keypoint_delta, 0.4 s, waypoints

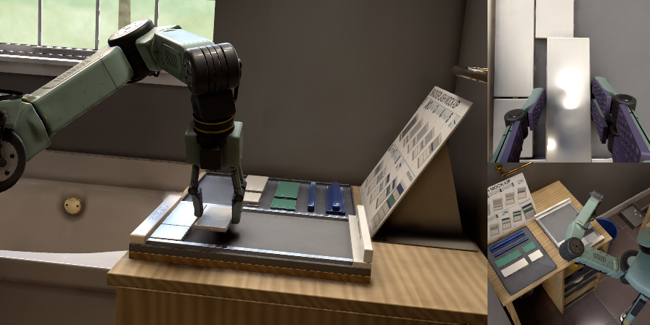R -24 286 1078, 8 93 35, 99 -4 -12, 51. Base. Camera 360, 1 19 98, 100 -7 0

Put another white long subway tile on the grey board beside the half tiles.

R500520500511498504495498505 B500500500
